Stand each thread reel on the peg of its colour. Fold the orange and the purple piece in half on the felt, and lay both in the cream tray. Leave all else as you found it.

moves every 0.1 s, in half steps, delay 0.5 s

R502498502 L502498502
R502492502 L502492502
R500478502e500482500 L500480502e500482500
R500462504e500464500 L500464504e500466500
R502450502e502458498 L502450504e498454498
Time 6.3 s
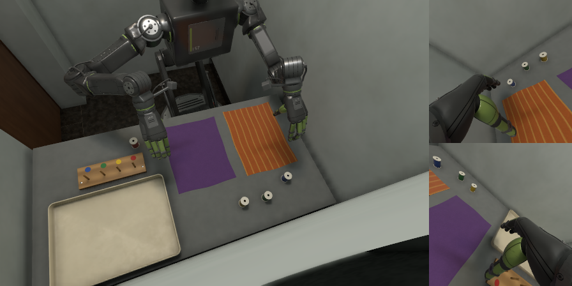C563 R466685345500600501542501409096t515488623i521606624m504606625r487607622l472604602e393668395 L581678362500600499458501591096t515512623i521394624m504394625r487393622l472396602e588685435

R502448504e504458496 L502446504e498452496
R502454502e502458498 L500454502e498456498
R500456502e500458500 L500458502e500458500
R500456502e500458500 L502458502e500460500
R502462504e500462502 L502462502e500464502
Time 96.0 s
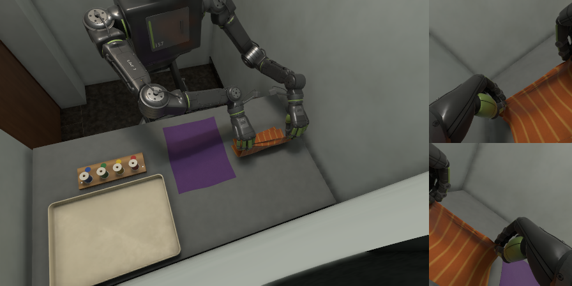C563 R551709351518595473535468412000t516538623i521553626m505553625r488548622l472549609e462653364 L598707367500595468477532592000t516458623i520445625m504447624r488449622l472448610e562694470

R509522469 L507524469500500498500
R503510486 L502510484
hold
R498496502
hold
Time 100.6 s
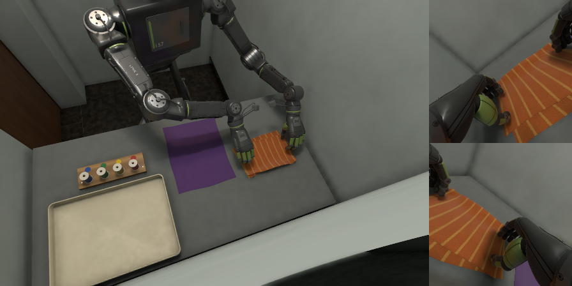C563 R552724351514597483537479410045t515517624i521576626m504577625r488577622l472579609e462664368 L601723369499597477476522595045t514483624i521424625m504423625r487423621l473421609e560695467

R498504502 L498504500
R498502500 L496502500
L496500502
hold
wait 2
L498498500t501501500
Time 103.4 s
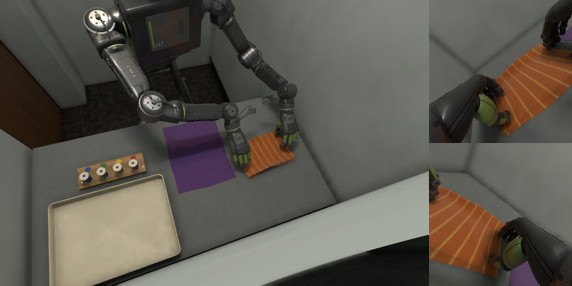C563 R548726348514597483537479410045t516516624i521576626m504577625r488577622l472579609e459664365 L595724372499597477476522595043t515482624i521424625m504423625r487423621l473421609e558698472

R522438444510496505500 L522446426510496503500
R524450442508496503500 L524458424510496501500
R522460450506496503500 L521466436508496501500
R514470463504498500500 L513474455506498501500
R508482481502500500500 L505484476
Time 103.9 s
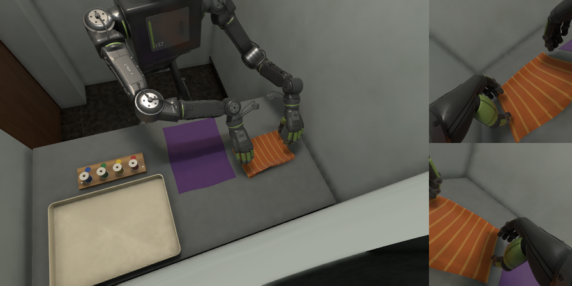C563 R549714346513598488540483410046t514516624i521576626m504577625r488577622l472579609e458657362 L596712370497598482473517595047t516485624i521424625m504423625r487423621l473421609e562693467

R501492494
hold
hold
R496498500
L498498500 B498503495
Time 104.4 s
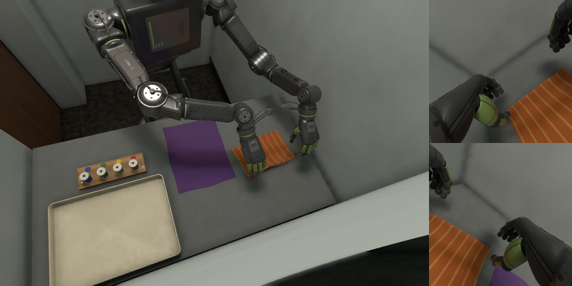C563 R555702333510599495543492410045t514516624i521576626m504577625r488577622l472579609e463649363 L602702352495599490470508595045t516483624i521424625m504423625r487423621l473421609e565679444

B491512482
B482525464
B474536449
B470543440
B470543440
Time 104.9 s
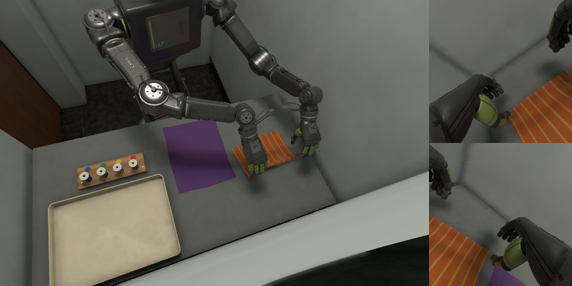C563 R556701332509599495543492410045t514516624i521576626m504577625r488577622l472579609e464648364 L602701351495599490470508595045t516483624i521424625m504423625r487423621l473421609e565678443

B473539445
B480529458
B489517475
hold
hold
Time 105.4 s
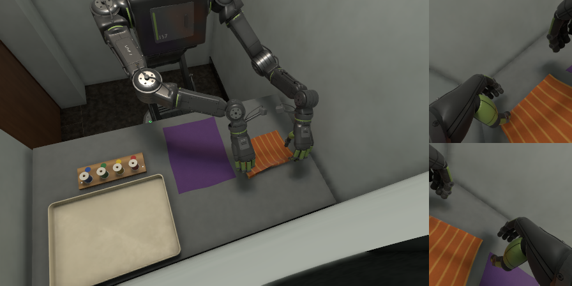C563 R544701335509599494529492405045t514517624i521576626m504577625r488577622l472579609e457648380 L592701347494599491484508598045t516483624i521424625m504423625r487423621l473421609e570678444

hold
hold
hold
hold
hold
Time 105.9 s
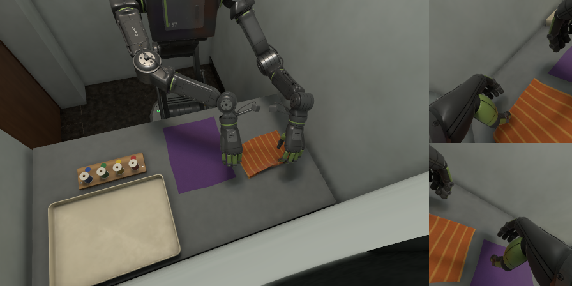C563 R534701339508599493516492402045t514517624i521576626m504577625r488577622l472579609e454648395 L584702345493599492497508600045t516483624i521424625m504423625r487423621l473421609e573678443

hold
hold
hold
R483496506500498500500t501493500i500508500m500507500r500508500l501505500 L483496508500498500500t499507500i500492500m500492500r500492500l500495500
R465496508500496500500 L462496514500496500500
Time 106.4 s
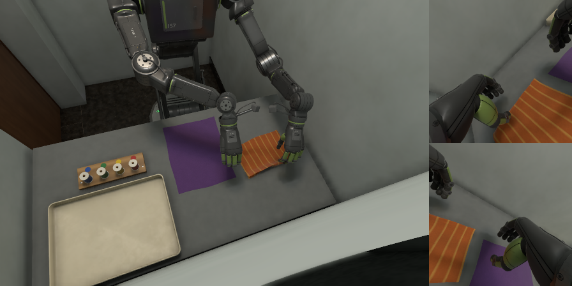C563 R534701339508599493517492402045t514517624i521576626m504577625r488577622l472579609e454648394 L584702345493599492497508600045t516483624i521424625m504423625r487423621l473421609e573678443

R439498509500494500500t500494500 L436496519500494500500m500494500r500494500
R418498511500492500500l500502500 L415496523500492500500l500497500
R406498514500490498500l500502500 L404496528500492498500l500497500
R402498516500490498500l499502500 L400494531500492498500
R402500517502490500500l499502500 L400496531500490500500
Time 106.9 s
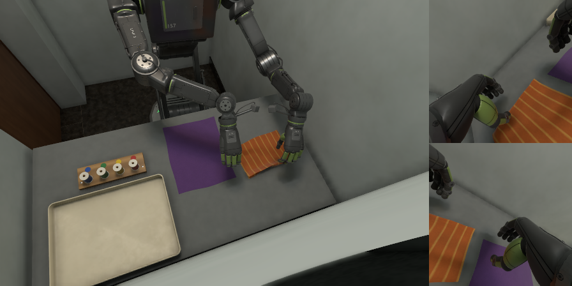C563 R533701339508599493517492402048t515515624i521578626m504579626r488579622l473580609e452648394 L583701345493599492496508600048t515485624i521422625m504421625r487421621l472419609e573679444

R402500517502490500500 L400496531502490500500
R402500516502490500500l500501500 L400496529502490500500
R402502516502490500500 L400498529500490500500
R406512516500490500500 L400506529500492500500e464516498
R412528515500490500500 L406516530500492500500e478510498
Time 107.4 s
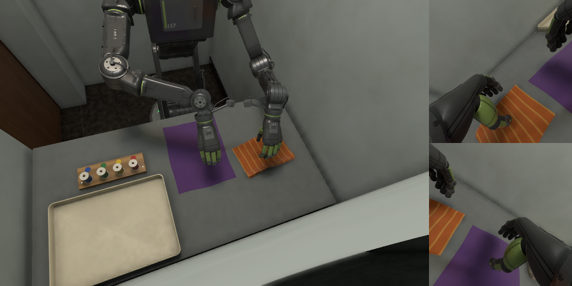C563 R512701342509599493525491403060t515509624i521584626m504584625r488585622l473585609e427648388 L561701351494599491489508599060t514490624i521416625m504416625r487415621l472413609e567688448

R434548511 L427538524500494500500e495506506
R459562508 L450562517e498512516
R481572506502498502500 L477576510e495518524
R496572504 L493578505
R502556502500500500500 L500560504
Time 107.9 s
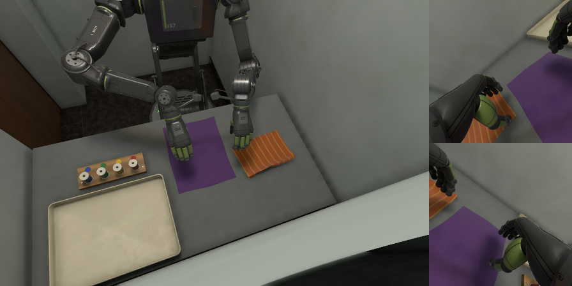C563 R485703346510599494534491406060t515509624i521584626m504584625r488585622l472587609e399647391 L534701359495599491480508598060t514490624i521416625m504416625r487415621l472413609e556695448

R502536502 L500540504
R500516502 L500520502
R500506502 L502506502
L502500502
hold
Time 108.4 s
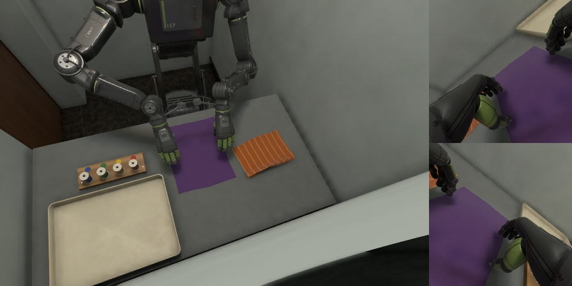C563 R475720347509599496537493407060t515509624i521584626m504584625r488585622l472587609e391654396 L522718362495599491477508597060t514490624i521416625m504416625r487415621l472413609e554699453

hold
hold
hold
R504498502 L504498502
hold
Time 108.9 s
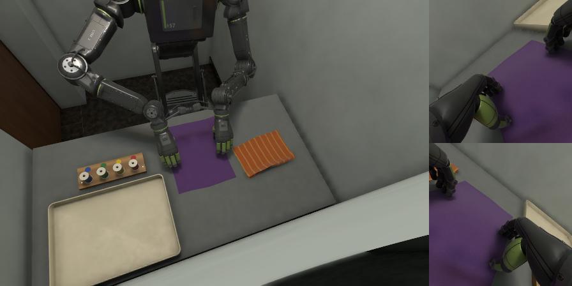C563 R475726347509599496536492407060t515509624i521584626m504584625r488585622l472587609e392658396 L522724362495599491477508597060t514490624i521416625m504416625r487415621l472413609e554701456

hold
R502496502
hold
R502498504
R499504506 L498504504
R499508508 L493510507
R499508506 L493508507
L498504504
R500506502 Lt501501500
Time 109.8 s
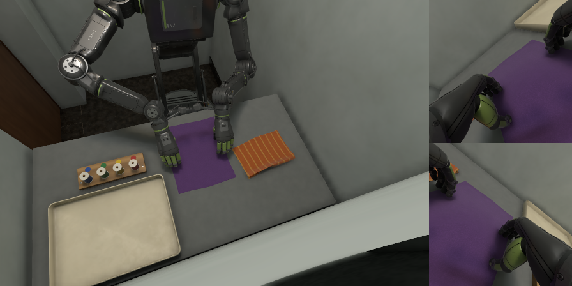C563 R475726347509599496536492407060t515509624i521584626m504584625r488585622l472587609e392658396 L522724362495599491477508597060t514490624i521416625m504416625r487415621l472413609e554701456

hold
Rt501499501 Lt502502501
hold
L500502500
R502504498 L500504496t502502500
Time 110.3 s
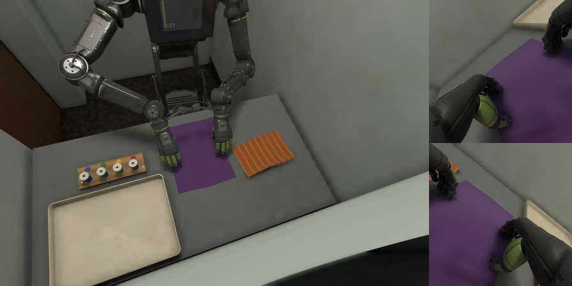C563 R475727348509599495536492407059t514510624i521584626m504584625r488585622l472587609e392658396 L521726363495599490477508597059t514490624i521416625m504416625r487415621l472413609e554702457

R503504492t502499500 L503504492
R506504485 L506502485t503501500
R506504479 L508502479t503499500
R509502475t501505500 L509502473t503495500
R509500471t501509500 L509500473t502493500
R509500469t500511500 L509500473t501491500
